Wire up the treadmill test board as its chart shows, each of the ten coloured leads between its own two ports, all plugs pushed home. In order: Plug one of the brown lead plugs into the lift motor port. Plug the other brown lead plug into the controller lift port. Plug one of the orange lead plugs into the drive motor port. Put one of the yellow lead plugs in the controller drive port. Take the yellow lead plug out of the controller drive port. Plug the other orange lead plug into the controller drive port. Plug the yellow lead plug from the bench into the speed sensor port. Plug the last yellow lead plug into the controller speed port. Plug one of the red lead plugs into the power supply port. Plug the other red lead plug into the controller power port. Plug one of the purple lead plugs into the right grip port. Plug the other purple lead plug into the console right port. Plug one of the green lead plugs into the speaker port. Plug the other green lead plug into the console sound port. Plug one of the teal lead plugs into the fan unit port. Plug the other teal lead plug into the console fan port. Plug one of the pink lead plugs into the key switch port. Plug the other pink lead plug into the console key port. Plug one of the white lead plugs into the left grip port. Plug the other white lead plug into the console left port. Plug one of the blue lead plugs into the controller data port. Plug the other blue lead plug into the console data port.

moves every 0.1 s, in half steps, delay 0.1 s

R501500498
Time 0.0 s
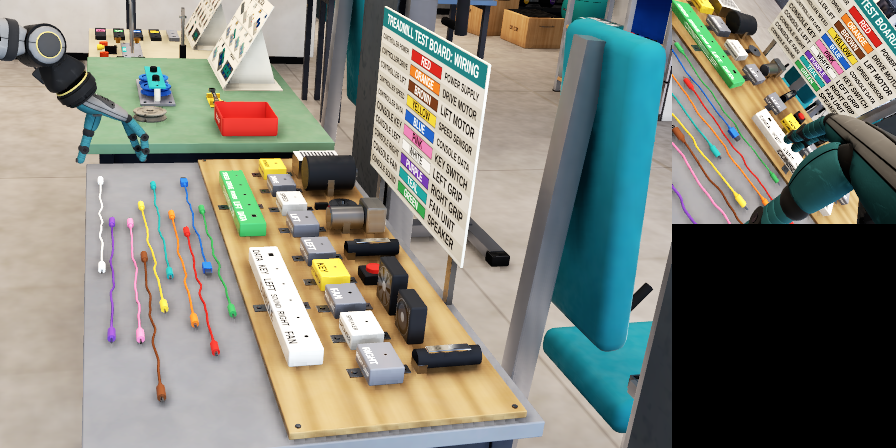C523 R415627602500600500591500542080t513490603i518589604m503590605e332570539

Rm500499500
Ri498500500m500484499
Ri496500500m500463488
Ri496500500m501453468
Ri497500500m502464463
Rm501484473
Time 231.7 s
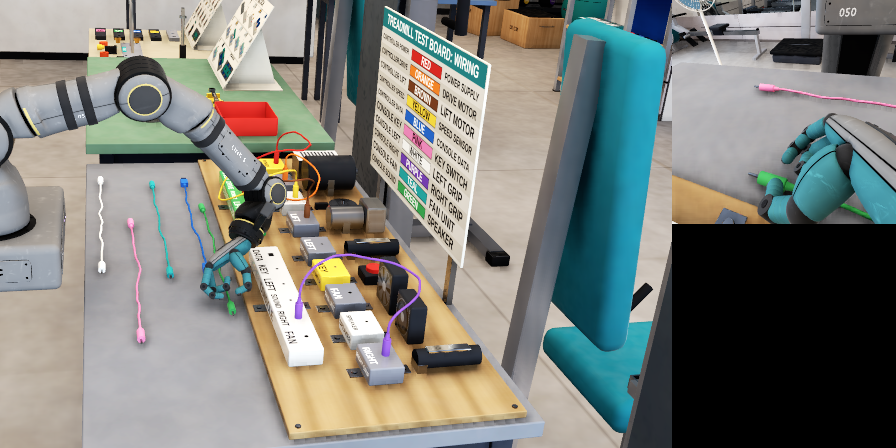C523 R467687595531569434405522478011t515523591i514555592m506537562e427599608

R498522485
R489514488500500504500
R484508492498498511500
R483506494496500521500m499500501
R486506496495500530500
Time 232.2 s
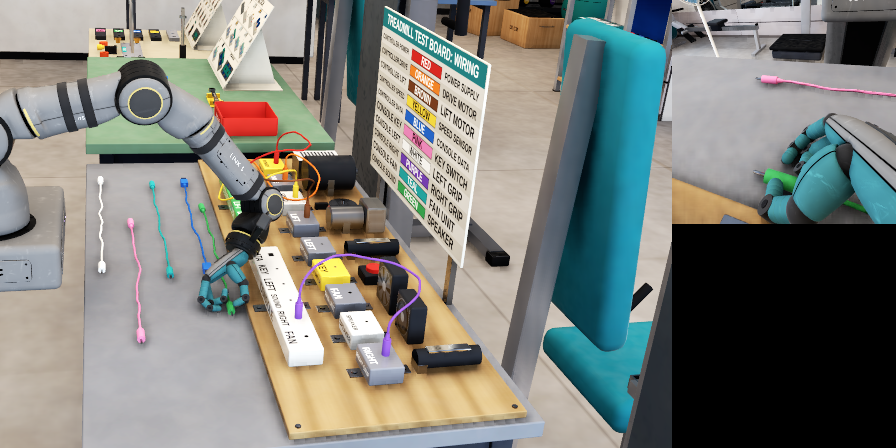C523 R466691592530569434405521479010t515523591i515555592m506537562e428600606

R490506496493500533500i500501500
R494506498494500532500
R496504500496500521500
Rt499501499
hold
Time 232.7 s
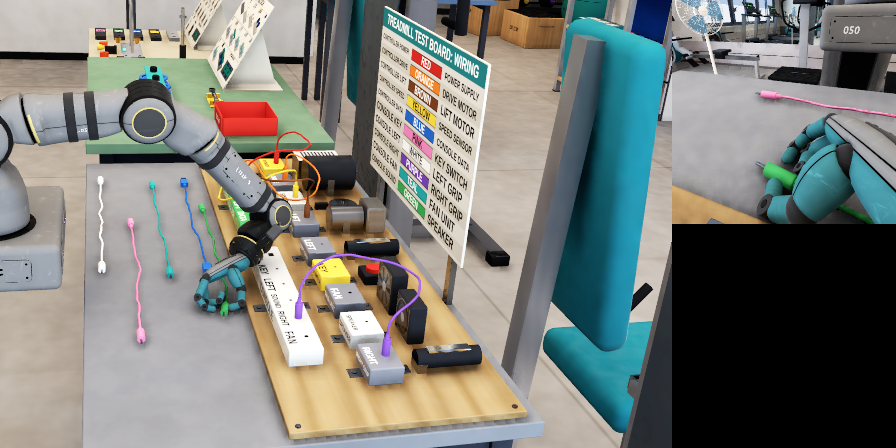C523 R464692592516571431402501478011t515522591i515555592m505537562e429608607

R500500500499500502500i499501500m501500500
hold
hold
Rt499501500
hold
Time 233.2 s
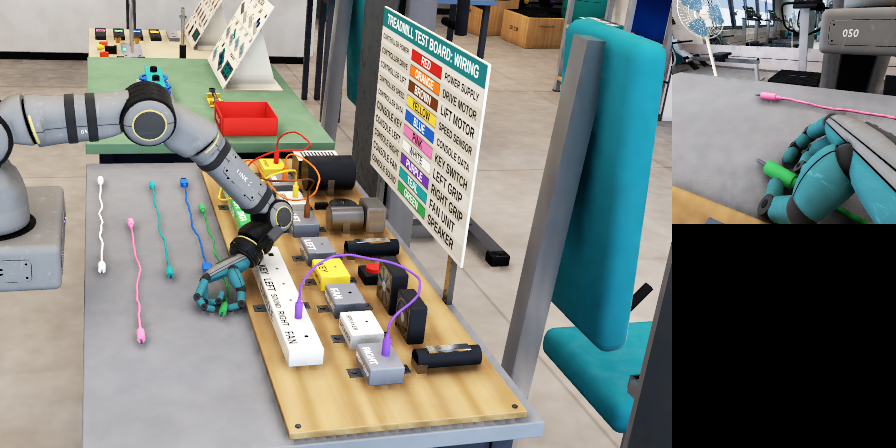C523 R464692592515571431402500478011t515523590i514556591m506537563e429609607

R501500498500504500500
R501500498500512500500
R501500498500524500500
R503500499500532500500m499499500
R503500499500536500500
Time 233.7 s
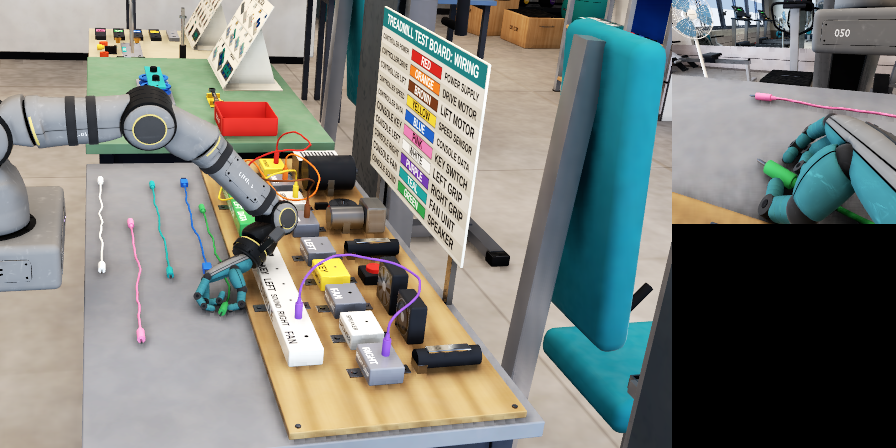C523 R464692592510571430401500486011t514523591i514556592m506537563e430611607

R504500498500534500500
R505500496500528500500
hold
hold
Rt499499500
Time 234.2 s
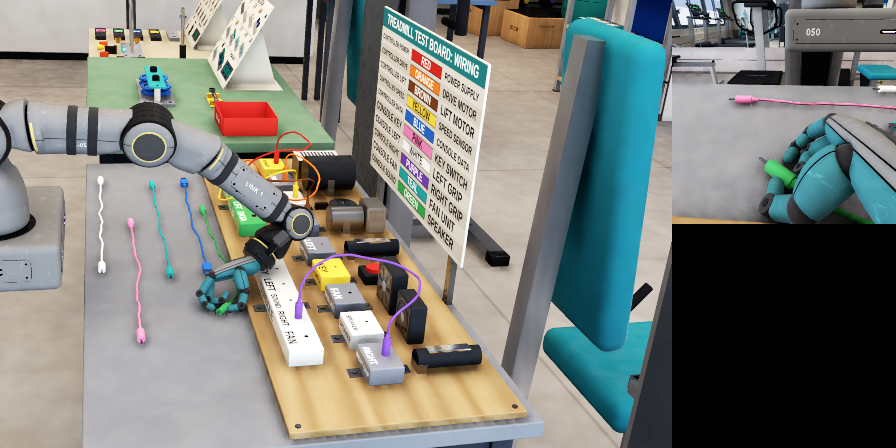C523 R464692592497571430400500505009t514524591i514556592m505536562e430617604

Rt500499500i501495500
R501502498m500501500
Ri501495500
Ri500495500
Ri500495500
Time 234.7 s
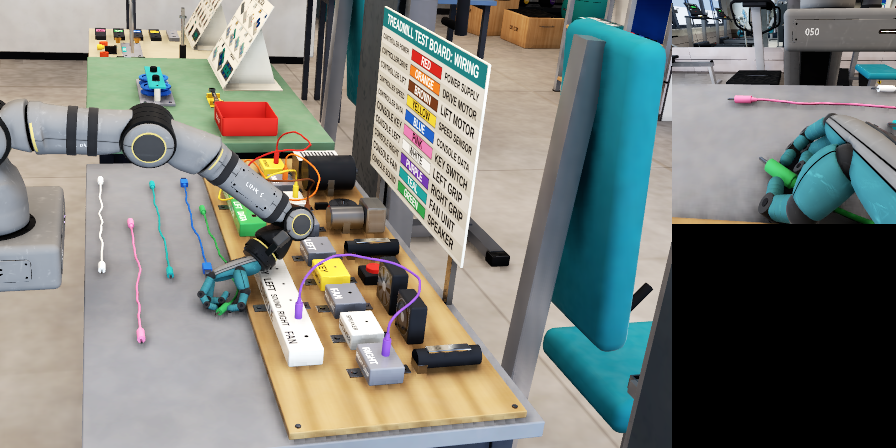C523 R464692592496571430400501506007t515524590i515551592m505537562e430618604

R501502498i501495500
Ri500499500
Rt500508496i501493495m500500499
Rt502517492i503486489m500500497
R501502498t502522488i504482486
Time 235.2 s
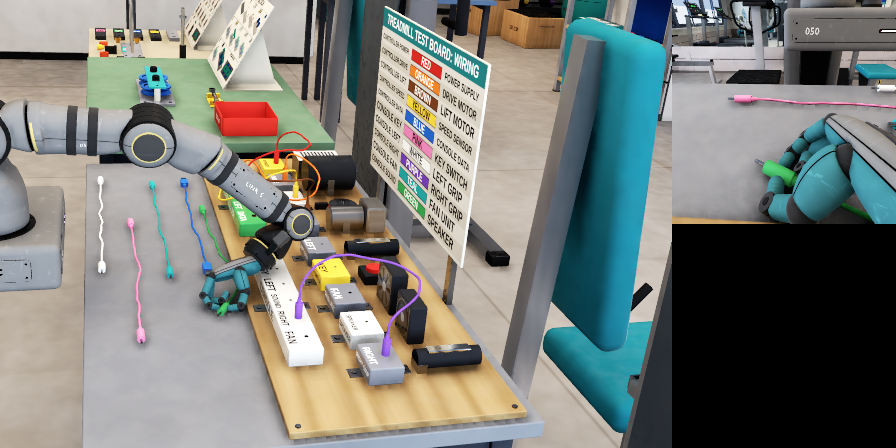C523 R464692592497571430400501506004t515525590i515547591m505537562e430617604

Rt502520489m500500497
Rt502521488i504481486
Rm500500498
Rm500500498
Rm500500498
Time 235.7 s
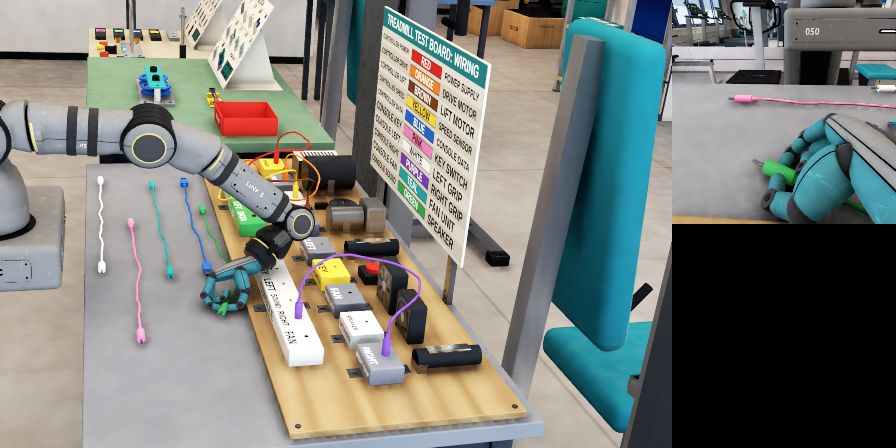C523 R464692592496571430400501506003t515527590i516547592m505538558e430618604

hold
Rm500500498
hold
hold
Ri505480484m500500498
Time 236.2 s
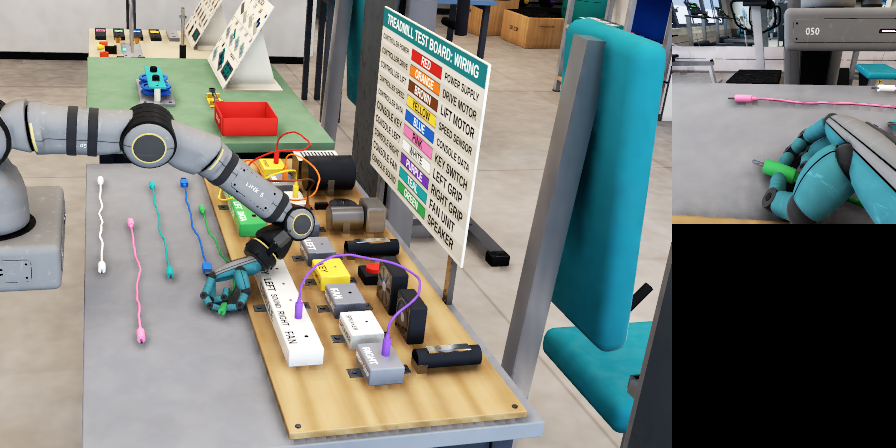C523 R464692592497571430400501506002t515528590i516547592m505539555e430618604

R498496499
R498488499
R498472499
R501456498t503516491i504483487m500499499
R501450498t502511495i503487491m500500498
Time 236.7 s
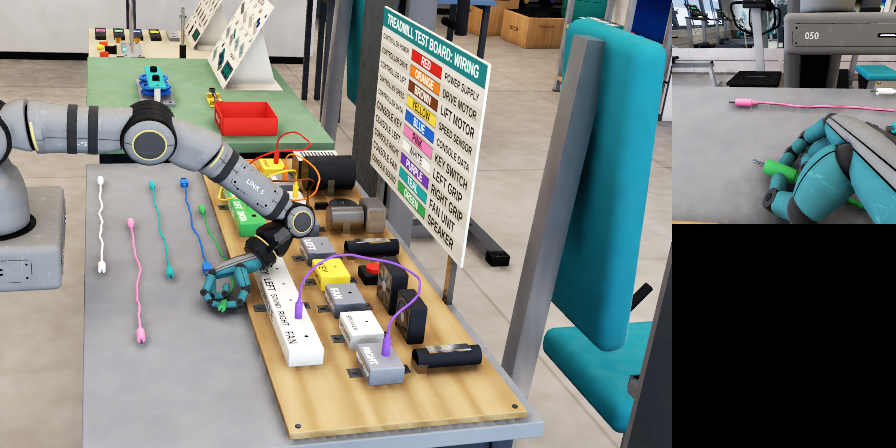C523 R464691592496571430400500506002t514528590i515547592m505539554e431616604

R501456498t502507497i502490494
R498468499
hold
hold
hold
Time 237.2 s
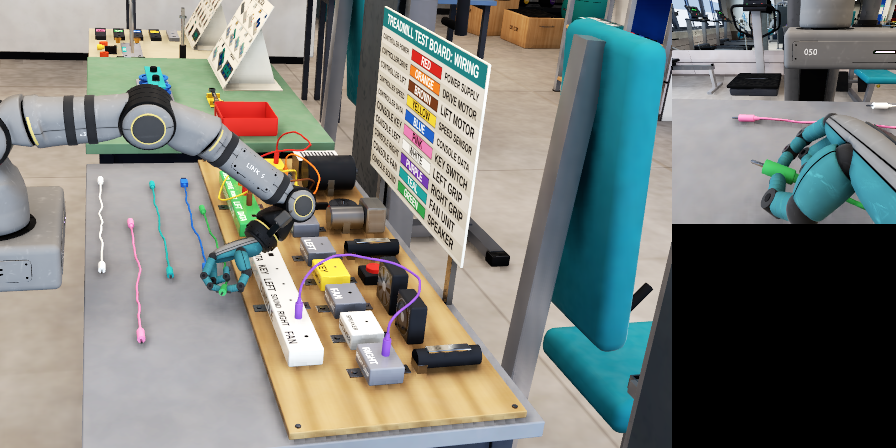C523 R464683592496571430400500506003t515527590i516547592m505539552e430609603

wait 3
R501498498
hold
R499498497
hold
Ri501490493m500499501
hold
hold
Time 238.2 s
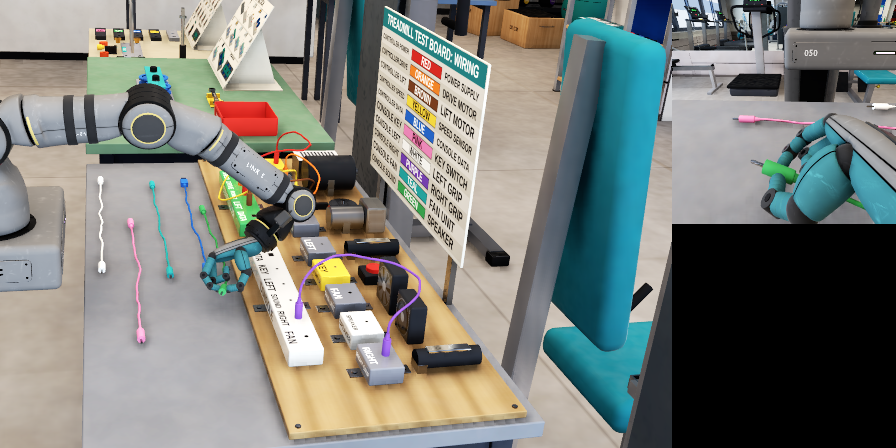C523 R464682591496571430400500506003t515527590i517547592m505538552e430609603

hold
R501496498
R498484492502504497500
R496464483506510494500
R494432465512518489500
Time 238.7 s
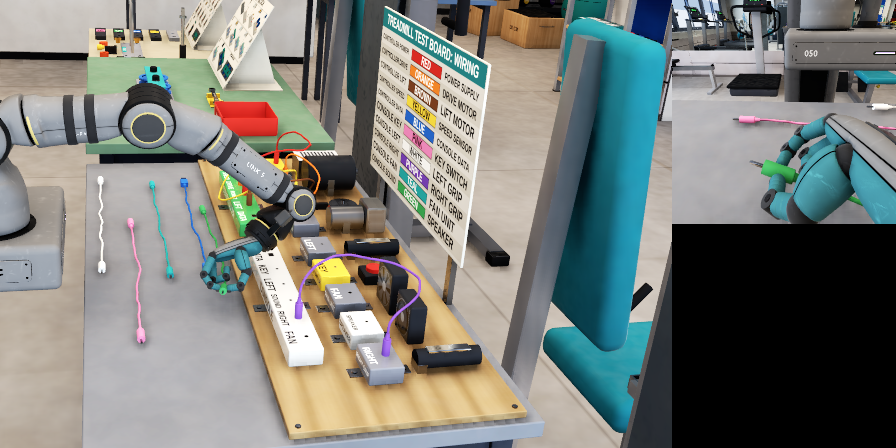C523 R464682591496571430400500506003t515527590i518547592m505538553e430608603

R490402449521526482500
R485380429529536473500t503510496i500489493
R478372415536544466500t503512494i500487491
R473380396542548460500t503515493i501486489
R470398379545550455500t504517491i503484488
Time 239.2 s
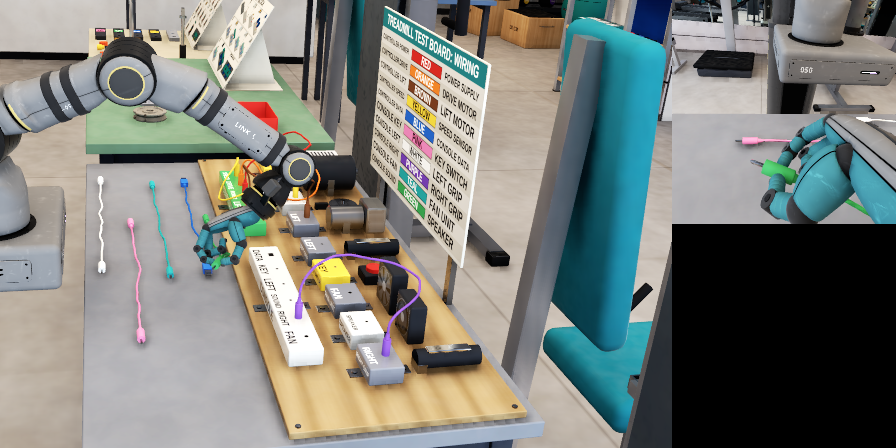C523 R462666583494580440403510523003t515527590i517547592m505538553e423585590

R464420362547550452500t504519490i503483486
R460440350547548447500t503518490i503483487
R459452344546546446500t502513494i503487491m500501499
R465462348545544443500t502509496i502491494
R486470376545544443500t502508497
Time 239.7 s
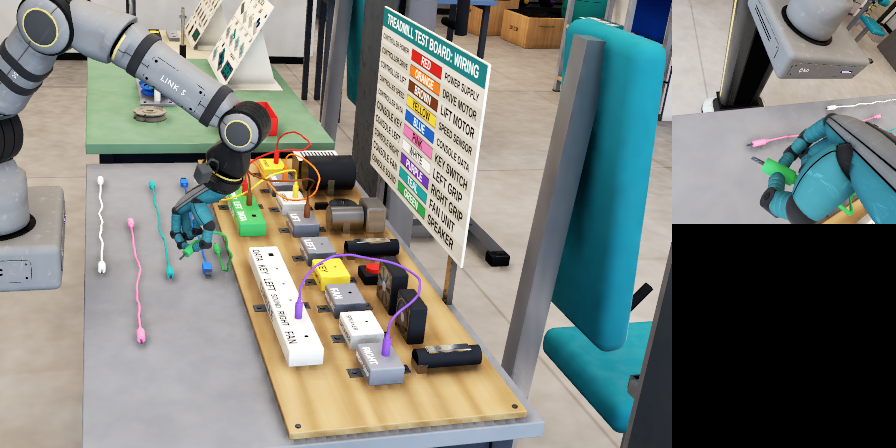C523 R456648557508595470424526560002t516527590i516547592m505538553e402565572

R511478410543544442500
R550488465542546444500t501510496i502490493m500499501
R583498514540546445500t501512494i502488491
R611506556536546447500t502514493i503486490
R625510579533548448500t502516491i503484488
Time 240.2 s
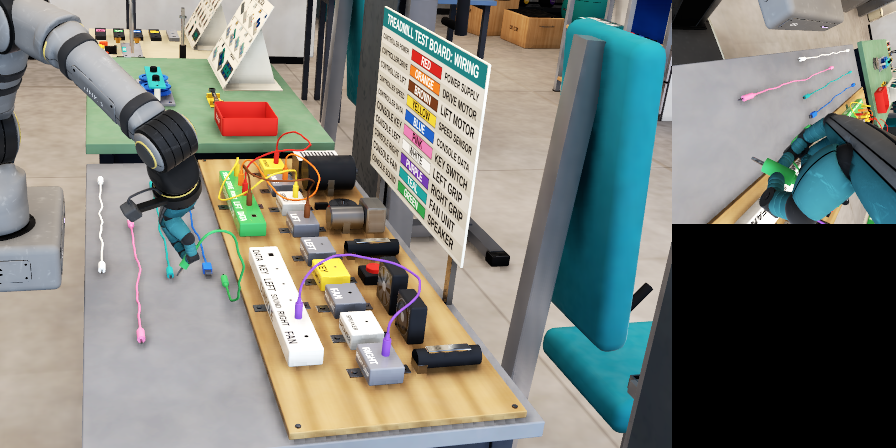C523 R460643539544590494464524590002t516527590i516547591m505538552e392565561

R634512591531550451500t503518490i504483487
R636512595526552455500t503520488i505481485
R639516599521552459500e512522477
R639518602516552463500t503521488i505480485e511546445
R636518602511550467500e517574424
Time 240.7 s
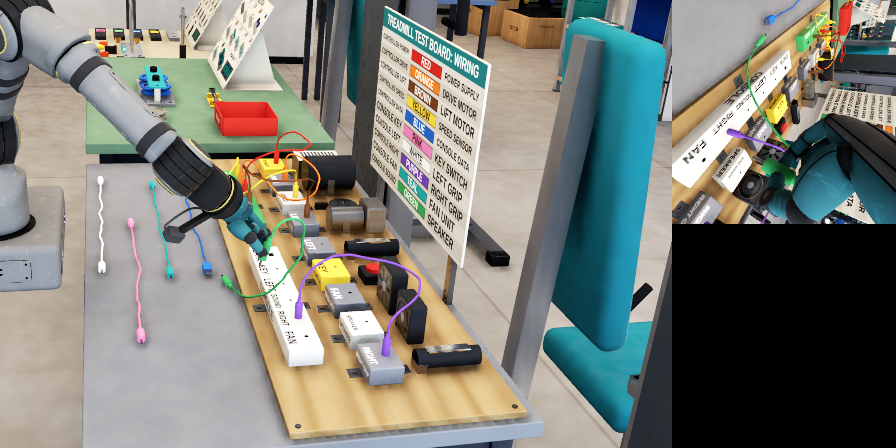C523 R488644556570571490504510599002t516528590i516546591m505538553e394567560

R635516601508546472500e537602422
R629528595504536479500e564618443
R619546584502526485500
R599576567501516491500
R575600550
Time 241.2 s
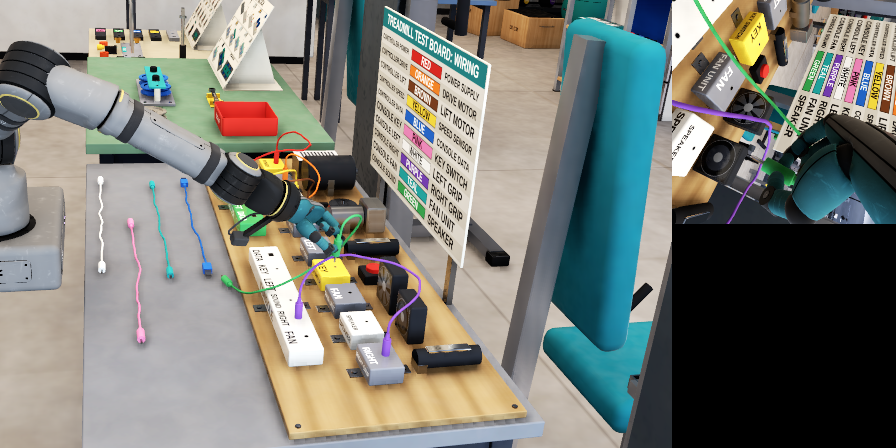C523 R515650574575559471535501594001t517528590i516546592m505538553e404585548

R549610531499502497500
R529604514
R517582496t501522486i505479484
R510556480
R509530468t501519489i504482487
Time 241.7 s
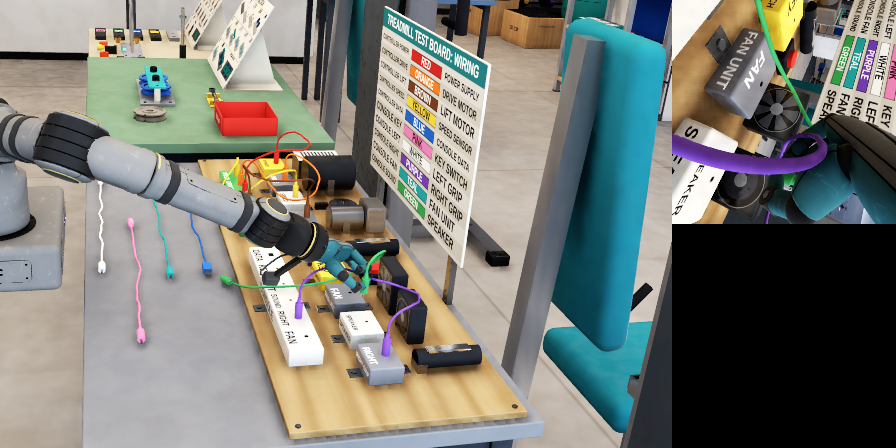C523 R526670579575558469538500592001t517528590i516546592m505538553e414607548

R509512463t500515492i503485490m500501499
R508502469t500512495i502488493
R506498480
R505496489i502488493e496506495
R502498497e498508496
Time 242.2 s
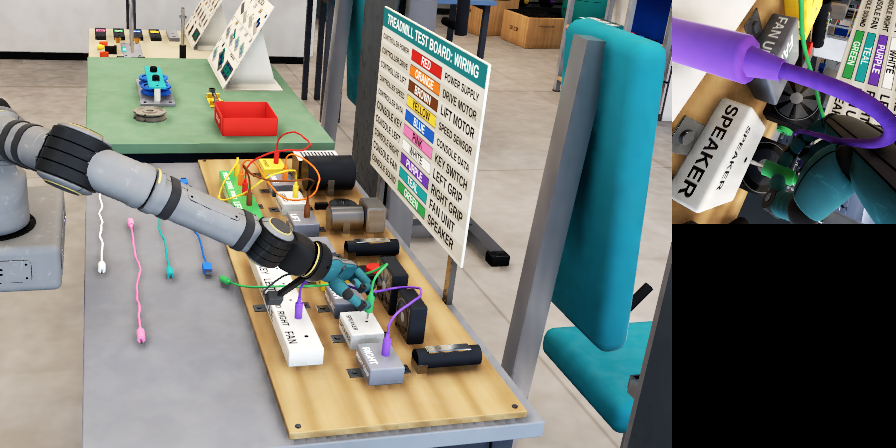C523 R528674573576557469538500593002t514527591i517546592m505539552e415610548

R501498498e496508495
Re497502498
hold
hold
hold
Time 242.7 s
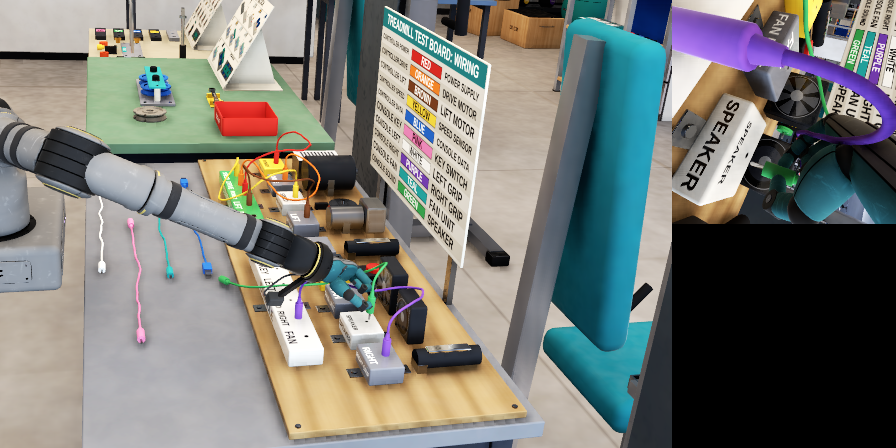C523 R528673572576558469538500593002t513527591i515546592m505539552e415611547

hold
hold
R498502503504500500500
R495506504511500502500
R495510504
R496514502507500500500
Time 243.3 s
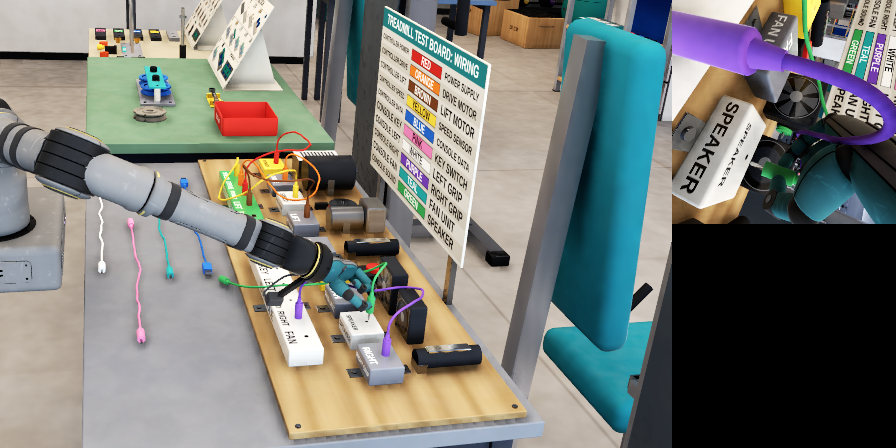C523 R528674572575558470538499593003t513527591i515546593m505539552e414612547

R496514502
R497510501
hold
R498506499t503515493i503486491m500499501
Rt504517491i504484489
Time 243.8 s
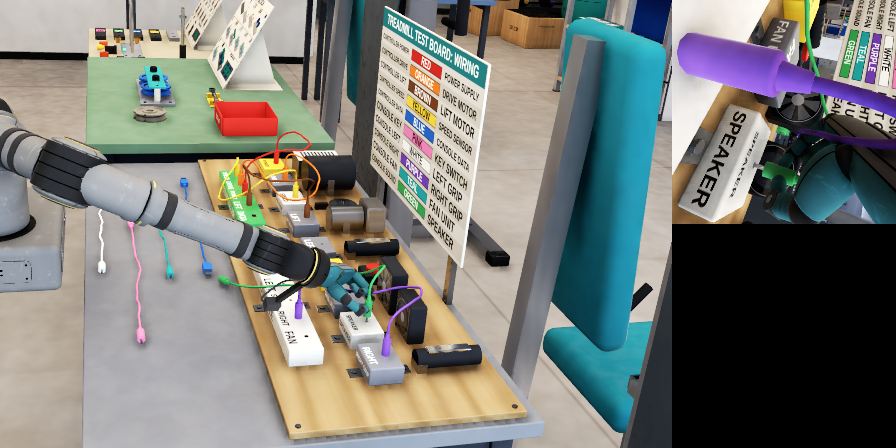C523 R527676573575559472538496592002t513527591i515546593m505539552e414615546

Rt504519489i504482487
Rt505521487i505480485
Rt505522486i505479483
Rt505523485i505478482
hold
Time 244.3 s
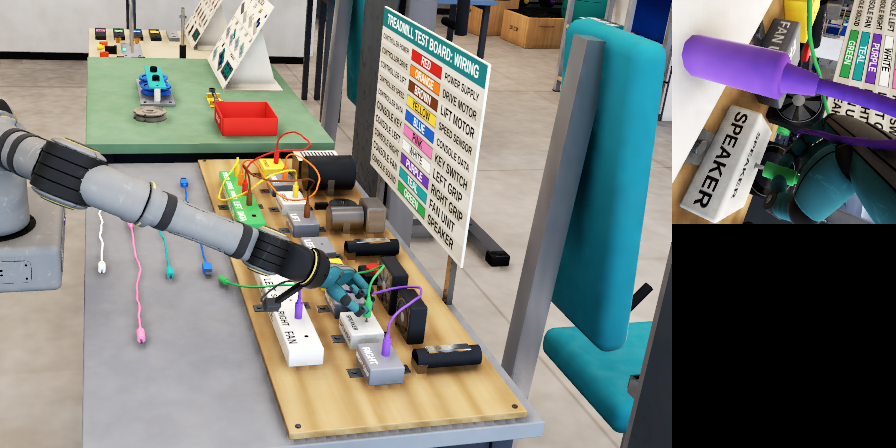C523 R527676573576559472538496592002t513527591i515546593m505538553e413615546

R499510497
R499516497
R499524497
R499524497
R498526499
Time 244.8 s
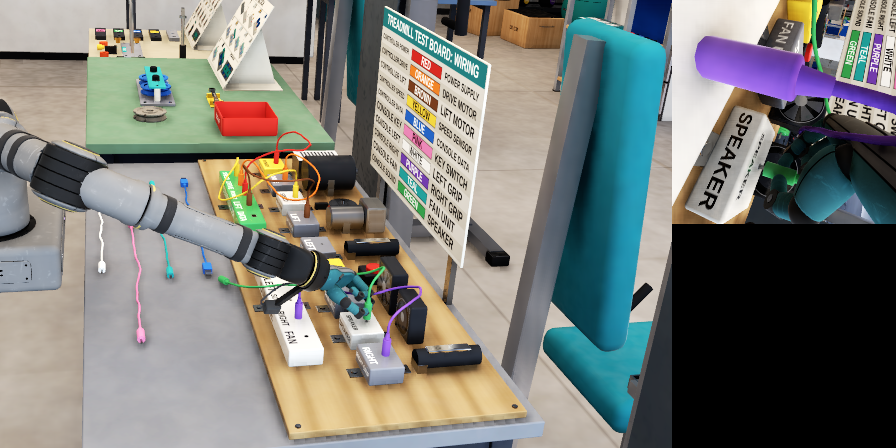C523 R527677573576559472538495592001t513528591i516547593m505538553e414616546

hold
hold
R498508499
R501504498
R501500498
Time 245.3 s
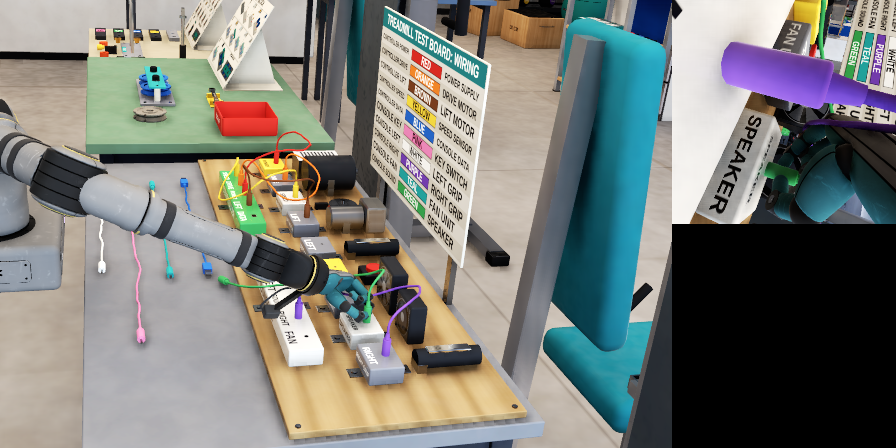C523 R527679573576559472538495592001t512528590i515547593m505538553e414618546

hold
hold
hold
R500500500t503513494i503487492
R500498500t499500500i500499500
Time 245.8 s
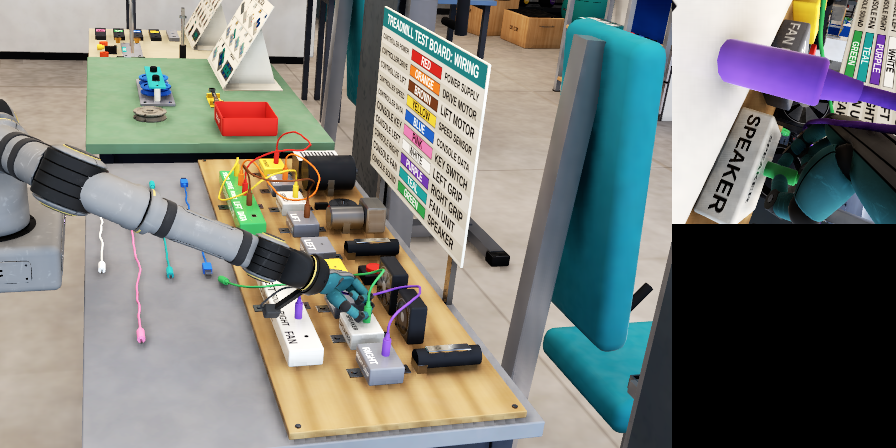C523 R527679572576559472538496592001t512528591i515547593m505538553e414618546

Rt500499500i500501500
R499498497t500498499i500502500
R494494501t500498499i500502499
R486488503t500498500i500502500
R472476511t500493501i499510499m500499504
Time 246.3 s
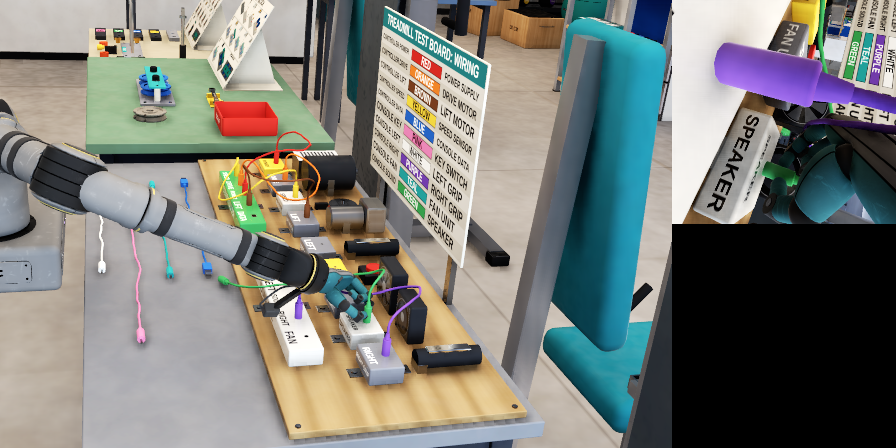C523 R527678572575559472538496592005t512525590i515549593m505538553e413617546

R459466517t501496500i499508499m500500505
R449452520t502499500m500500505
R447440521i500501499m500500505
R451416514m500500504
R456396506m500500504
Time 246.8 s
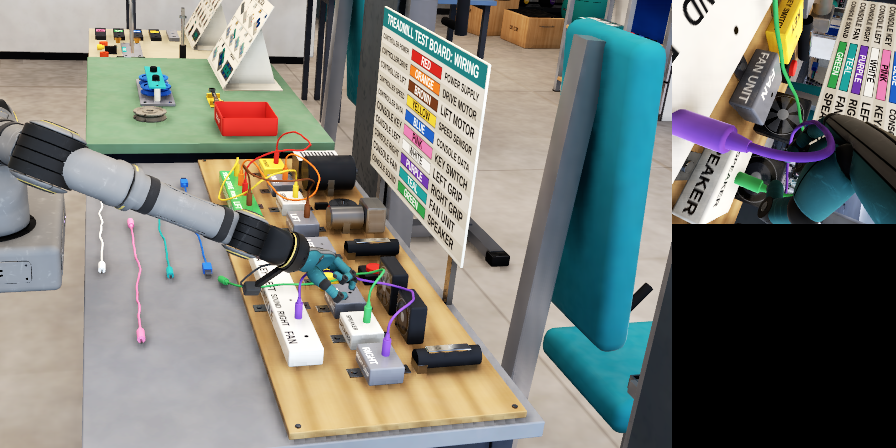C523 R518669576576559472538496592013t514522591i514557592m505537559e408608542

R455384493m500500502
R449386484
R446408480
R452434482
R470464488
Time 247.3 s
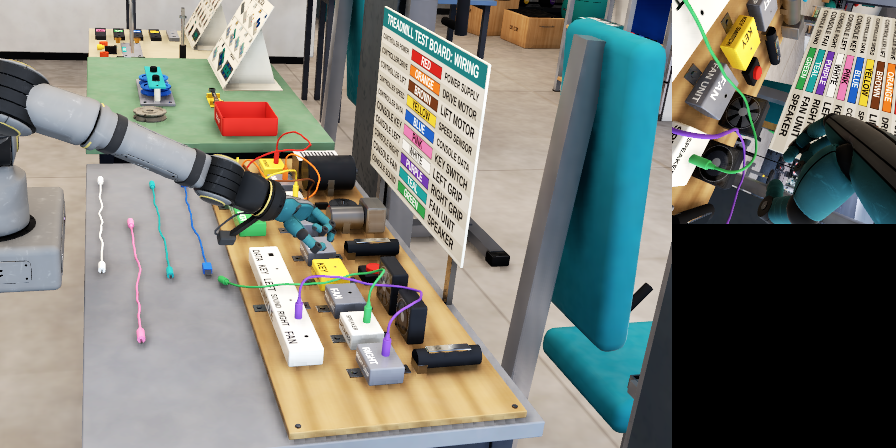C523 R508649574576559472538496592012t514522591i514557591m505537562e396588541

R487484494
hold
hold
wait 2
R496498507505502508500t500501499i500499500
R488498516508504517500t501504499i501496499m500500499
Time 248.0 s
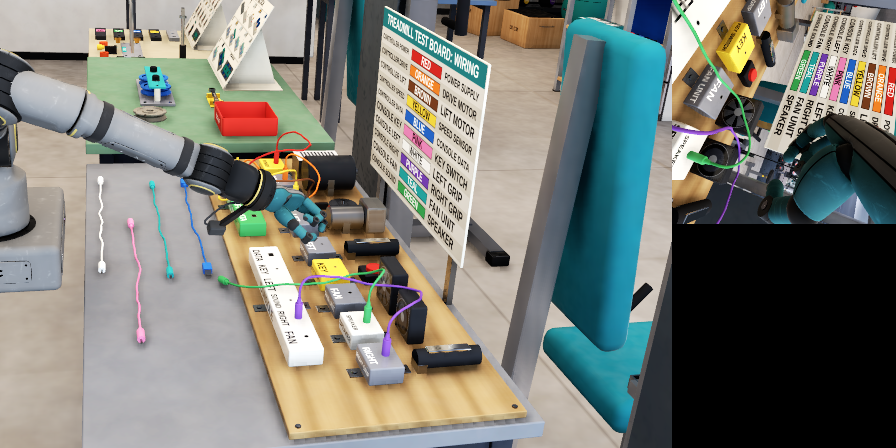C523 R504644573575559472538496592012t514522591i514557591m505537562e392584541

R475496529513508532500t500501500i500499500m500500501
R463496540519514545500t500504499i500496499m500500499
R454494551526518556500t500499500i499501500m500500501e513406615
R446492560533522563500e513416622
R442492565537524566500i500502501
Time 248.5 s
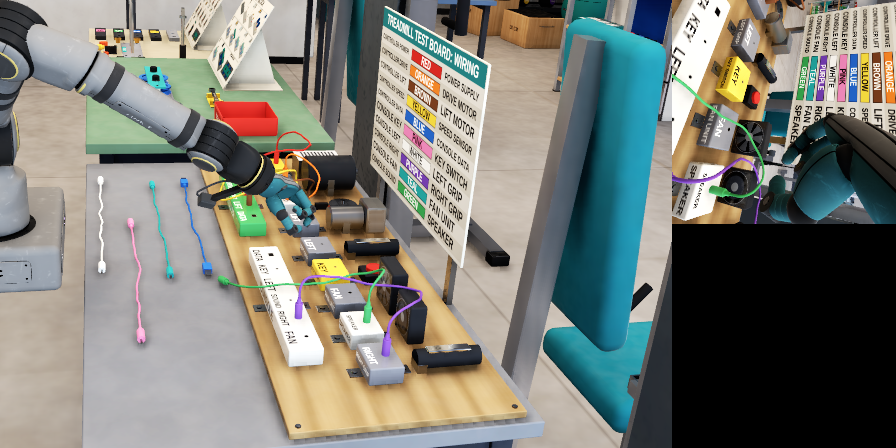C523 R497645580554581476546496589008t514525590i515555591m505537562e393571553

R437496569539526565500
R431508572542530564500
R427524575544532561500
R429546571548534559500
R436566564550534555500
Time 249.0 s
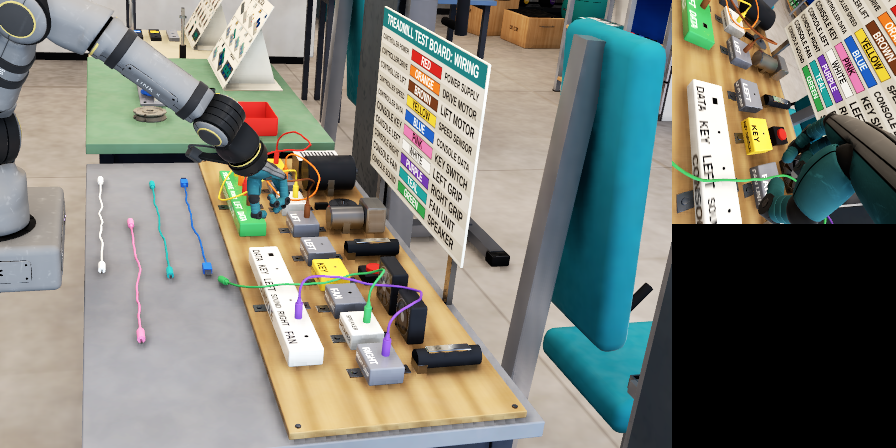C523 R483646594513599494563497578010t514524590i515556592m505537562e395562570

R450584549553532555500
R460596537555530551500
R473600523557528548500
R480596516558524543500
R484590514554520539500
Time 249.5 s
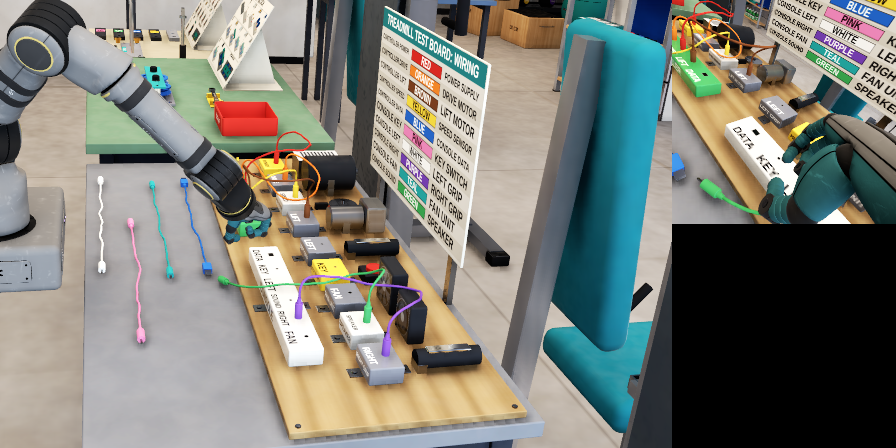C523 R471665606475590536581499559010t514523590i515556592m505537563e403571563

R485580512545516530500
R486566510532510520500
R489550510519506512500
R494530506
hold
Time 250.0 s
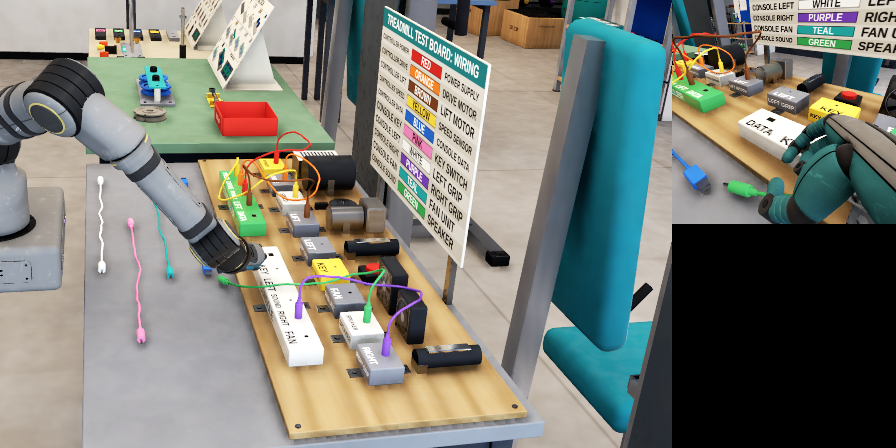C523 R468679609464571560586500551010t514523590i515556592m505537563e411590552

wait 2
R500500500
hold
R495506508497502493500
R484514525492504483500
R472526541485508472500
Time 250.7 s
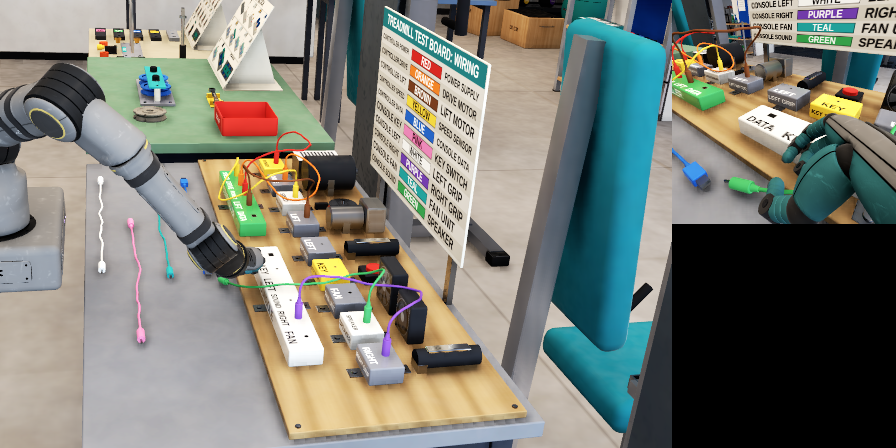C523 R467681610466572561587499550010t514523590i515556592m505537563e411591552

R461534554478510463500
R465538549478510467500
R477538537483506478500
R488534519
R490528505494500501500
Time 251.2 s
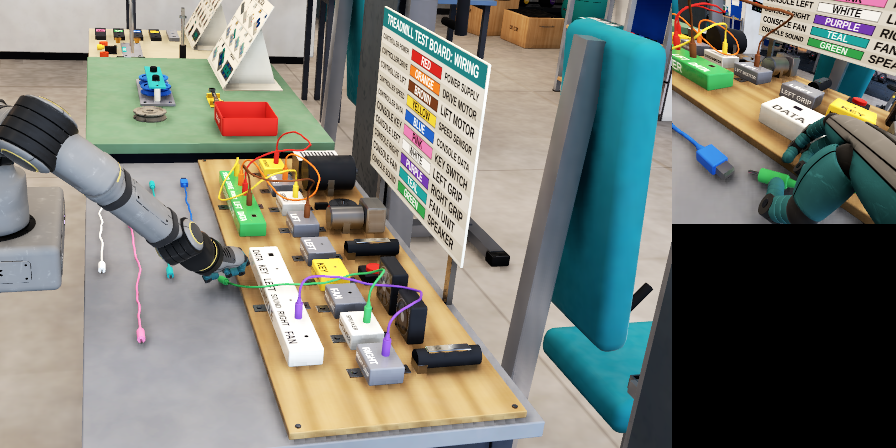C523 R461688618485584552588487546010t514523590i515556592m505537563e405600541

R488518497493500512500
R487512494489500521500
R492506495489500521500
R497502498
R500500500496500507500
